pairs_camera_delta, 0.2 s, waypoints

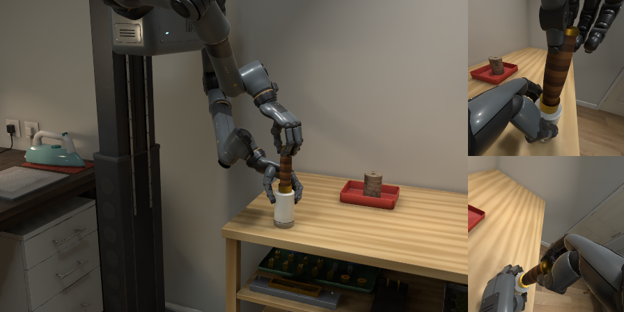R 143 -17 1426, 0 96 29, 74 20 -64, 21, tips 16 29 123, 25 66 125, 6 66 125, -14 60 121. L 141 119 1469, 10 90 -43, -99 4 -15, 48, tips 17 -16 123, 27 -79 125, 6 -81 125, -15 -74 121. Base. Camera 601, 0 -96 -28

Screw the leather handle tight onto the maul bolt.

R: position x=+2 y=+1 z=+1 rotation rx=-0.7 ry=+25.0 rz=+7.4 grip=-15 thumb thumb_x=+5 thumb_y=+26 thumb_z=-10 index index_x=-1 index_y=-17 index_z=-5 middle middle_x=+0 middle_y=-9 middle_z=-3 ring ring_x=+0 ring_y=+0 ring_z=+0 | L: position x=+0 y=+1 z=+1 rotation rx=-0.1 ry=-0.1 rz=+0.2 grip=-15 thumb thumb_x=+3 thumb_y=-29 thumb_z=-7 index index_x=+1 index_y=+17 index_z=-3 middle middle_x=+0 middle_y=+12 middle_z=-3 ring ring_x=-3 ring_y=+1 ring_z=-1 | base forward=+0 left=+0 turn_left=+0.0
